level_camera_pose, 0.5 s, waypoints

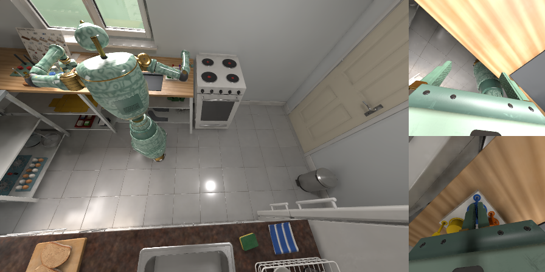R -116 987 1336, -1 100 0, -41 0 -91, 7. L -1073 893 1084, 0 100 0, 83 0 55, 110. Base. Camera 1081, 8 87 49, 100 -9 0
R471747584499600500459500409007 L232723521500600500583500555110 B500500500

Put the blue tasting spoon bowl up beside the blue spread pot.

R471749584499600500459500409004
